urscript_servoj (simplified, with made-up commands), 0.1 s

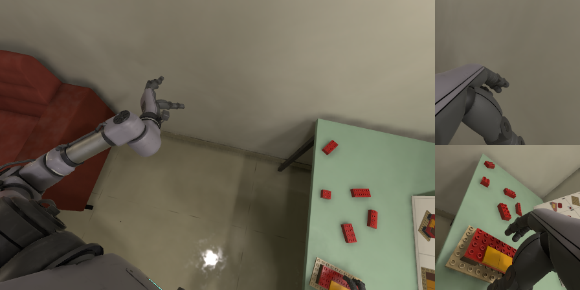R joints -57 47 119 -22 -27 65, 249 -412 75, 10 -7 -99, 99 -3 10, 83, tips 15 -2 124, 25 98 126, 5 96 125, -11 40 66, -27 38 59. L joints -19 48 131 159 68 -53, 462 399 246, 83 -5 -56, -23 -94 -25, 96, tips 15 12 123, 26 -106 124, 5 -106 125, -16 -106 122, -40 -102 103. Torso joints 525. Base. Camera 206 31 832, 30 20 -93, 56 -83 0
right: servoj([-0.9908, 0.8121, 2.0700, -0.3786, -0.4671, 1.1391])
right: rq_move(34)
right: set_thumb([0.015, -0.002, 0.124])
right: set_index([0.025, 0.098, 0.126])
right: set_middle([0.005, 0.096, 0.125])
right: set_ring([-0.011, 0.040, 0.066])
right: set_little([-0.027, 0.038, 0.059])
left: servoj([-0.3230, 0.8413, 2.2914, 2.7805, 1.1905, -0.9304])
left: rq_move(0)
left: set_thumb([0.015, 0.012, 0.123])
left: set_index([0.026, -0.106, 0.124])
left: set_middle([0.005, -0.106, 0.125])
left: set_ring([-0.016, -0.106, 0.122])
left: set_little([-0.040, -0.102, 0.103])
set_torso([0.525])
set_base([0.000, 0.000, 0.0000])

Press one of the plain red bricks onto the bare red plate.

right: servoj([-0.7928, 0.5905, 2.0703, -0.4052, -0.5692, 1.0077])
right: rq_move(54)
right: set_thumb([0.015, 0.002, 0.124])
right: set_index([0.025, 0.094, 0.126])
right: set_middle([0.005, 0.092, 0.125])
right: set_ring([-0.011, 0.040, 0.065])
left: servoj([-0.3210, 0.8422, 2.2899, 2.7815, 1.1902, -0.9309])
left: set_index([0.026, -0.105, 0.124])
set_base([0.000, 0.000, -0.0001])
